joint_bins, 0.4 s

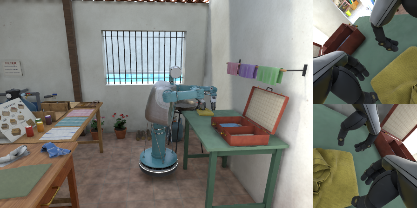R joints 112 -7 -94 97 71 -113 137, 467 53 79, 0 1 -100, 79 -61 -1, 40, tips 15 19 125, 21 75 125, 4 74 125. L joints 98 30 -76 80 104 -69 -40, 590 72 79, 0 0 -100, -7 100 0, 39, tips 15 -20 124, 21 -74 125, 4 -74 125. Torso joints 154. Base. Camera 249 -1935 682, -14 95 -27, 99 14 0

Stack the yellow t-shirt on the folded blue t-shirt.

123 124 120 113 142 122 165 108 128 128 128 128 128 128 128 128 128 124 109 127 107 131 124 105 105 128 128 128 128 128 128 128 128 128 128 128 128 128
